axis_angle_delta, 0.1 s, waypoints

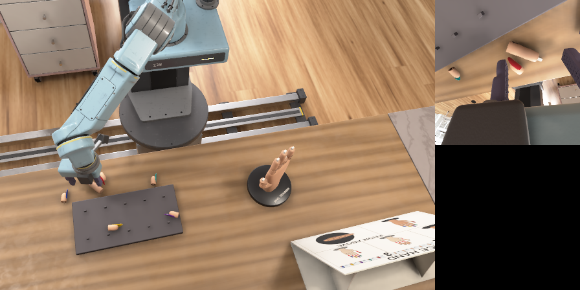R 625 -289 57, 14 12 -98, -30 -94 -16, 66. Base. Camera 1141 -174 1129, -46 20 -87, 23 97 10

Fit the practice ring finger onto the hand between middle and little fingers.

position: -1.2 -0.7 0.5; rotation: 0.03 -0.38 0.92 25.3; gripper: 6.6
base: 0.0 -0.1 0.0
